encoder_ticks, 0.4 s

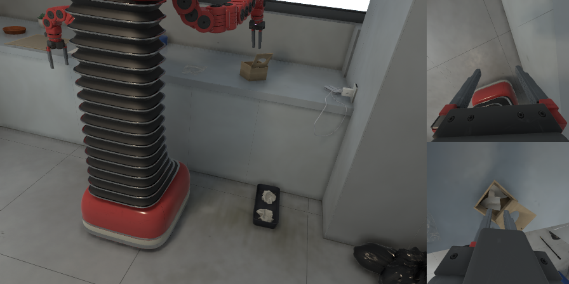R joints 68 32 -30 4 0 -34 7, 659 -428 828, 12 -12 -98, -27 -96 9, 26. L joints 95 12 -29 20 -51 -40 -13, 291 617 650, 1 0 -100, 95 -31 1, 80. Torso joints 507. Camera -1217 -635 1290, 84 18 -52, 26 -96 9
2825,2415,1710,2093,2047,1664,2125,26,3127,2181,1723,2276,1463,1596,1896,80,507

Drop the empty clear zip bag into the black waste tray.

2835,2412,1689,2094,2040,1661,2143,26,3128,2181,1723,2276,1463,1596,1896,80,507
